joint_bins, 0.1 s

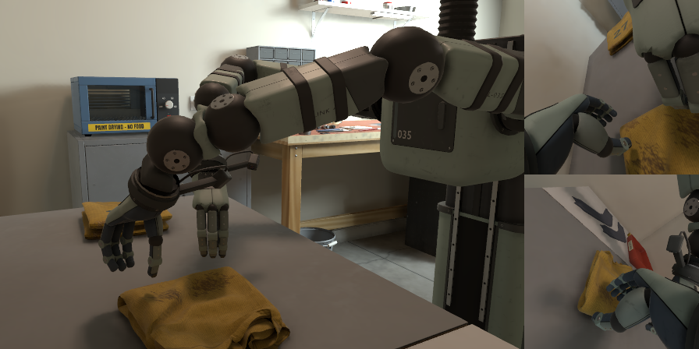R joints 102 36 69 97 33 -11 -90, 521 -50 67, 2 7 -100, 37 92 7, 40, tips 13 13 104, 18 65 105, 3 66 105, -10 66 102. L joints 103 -7 26 42 -7 -41 -52, 650 -34 66, 0 3 -100, -42 91 2, 40, tips 13 -13 104, 18 -66 105, 3 -66 105, -10 -66 102. Torso joints 669. Base. Camera 793 560 310, -49 -85 -19, -87 50 1

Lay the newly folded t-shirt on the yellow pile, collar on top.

126 128 126 123 125 120 120 126 128 128 128 128 128 128 128 128 128 128 128 128 126 124 126 125 131 128 129 126 128 128 128 128 128 128 128 128 128 128 128 128 128 128 128 128
